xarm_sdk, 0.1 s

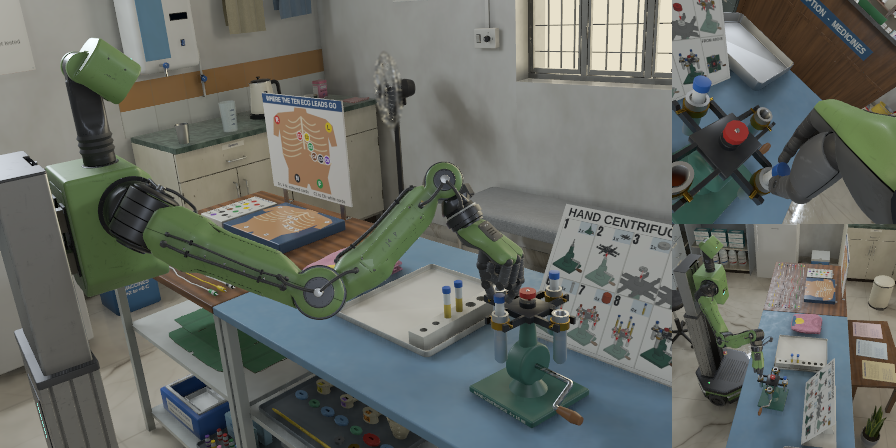R 557 -551 240, -3 1 -100, 32 -95 -2, 8, tips 16 30 124, 16 62 125, 7 45 62, -11 43 56. Base. Camera -236 -1354 791, 48 81 -33, 84 -54 -10
arm.set_servo_cartesian([557.0, -551.1, 239.6, -178.9, 1.4, 18.6])
arm.set_gripper_position(72)
arm.move_thumb(15.5, 30.5, 124.3)
arm.move_index(15.5, 62.2, 125.1)
arm.move_middle(6.6, 44.9, 62.5)
arm.move_ring(-10.7, 42.6, 55.8)
base.move(0.0, 0.0, 0.0)

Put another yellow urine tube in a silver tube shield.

arm.set_servo_cartesian([556.7, -550.9, 238.1, -178.9, 1.3, 18.7])
arm.set_gripper_position(108)
arm.move_thumb(15.5, 27.0, 124.3)
arm.move_index(15.5, 65.2, 125.1)
arm.move_middle(6.6, 45.0, 62.5)
arm.move_ring(-10.3, 42.2, 56.1)
